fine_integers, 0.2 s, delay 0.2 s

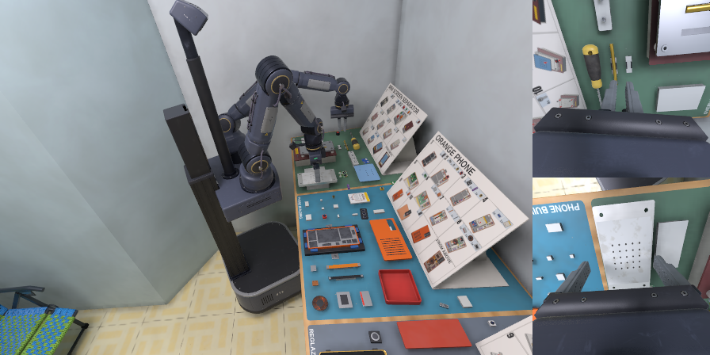R 311 -228 76, 0 0 -100, 42 91 0, 106. L 598 -20 107, 0 0 -100, -82 57 0, 14. Base. Camera -142 -1081 766, 21 79 -57, 91 -37 -19
31109,-22821,7609,6701,30679,5,10560,59777,-1961,10699,14585,-27784,-29,1360,0,0,0

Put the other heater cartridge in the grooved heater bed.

31124,-22830,7595,6702,30685,9,10560,61752,-1455,5348,16879,-26482,16,1360,0,-3,-1
